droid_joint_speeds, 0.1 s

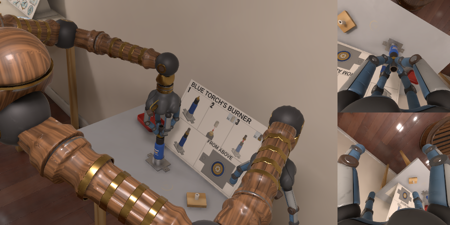R joints 74 75 -85 101 76 -98 -65, 635 -508 267, 0 0 -100, 0 100 0, 195, tips 0 -110 179, 109 0 179, 0 109 179, -109 0 179. L joints 25 69 -89 92 69 -91 48, 681 11 167, 0 0 -100, -95 32 0, 14, tips 0 17 178, 17 0 178, -1 -17 179, -17 1 178. Torso joints 489. Base. Camera -116 -928 1107, 54 62 -57, 78 -61 8

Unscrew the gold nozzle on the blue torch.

[0.00, 0.00, 0.00, 0.00, 0.00, 0.00, 0.00, 0.00, 0.000, 0.000, 0.000, 0.000, 0.000, 0.000, 0.000, 0.000, 0.000, 0.000, 0.000, 0.000, -0.02, -0.18, 0.19, -0.01, -0.18, -0.19, 1.79, 1.00, 0.000, 0.000, 0.000, 0.000, 0.000, 0.000, 0.000, 0.000, 0.000, 0.000, 0.000, 0.000, 0.002, 0.000, 0.000, 0.00]
